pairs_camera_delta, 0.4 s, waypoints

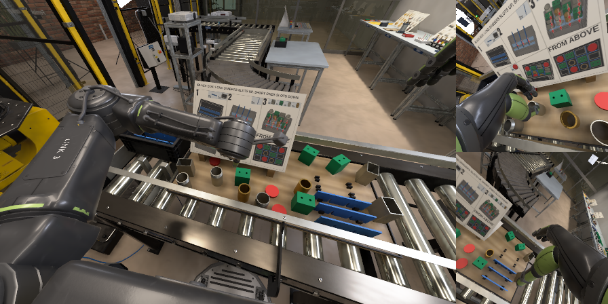R 355 -97 253, 0 68 73, 18 -72 67, 96, tips 15 -12 123, 21 106 124, 4 106 125, -13 107 122, -28 104 102. L 21 28 509, 1 66 75, 11 74 -66, 17, tips 15 -31 124, 24 -63 125, 6 -63 125, -10 -40 66, -21 -39 60. Base. Head 10 47. Camera 555, 0 -68 -73

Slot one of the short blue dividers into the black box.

R: position x=-2 y=+0 z=+0 rotation rx=+0.1 ry=+0.0 rz=+0.0 | L: position x=-2 y=+0 z=+0 rotation rx=+0.0 ry=+0.6 rz=+0.5 grip=+1 thumb thumb_x=+0 thumb_y=+0 thumb_z=+0 index index_x=+0 index_y=+0 index_z=+0 middle middle_x=+0 middle_y=+0 middle_z=+0 ring ring_x=+0 ring_y=+0 ring_z=+0 little little_x=+0 little_y=+0 little_z=+0 | base forward=+2 left=-9 turn_left=-4.3 | head pan=-0.2 tilt=+0.0
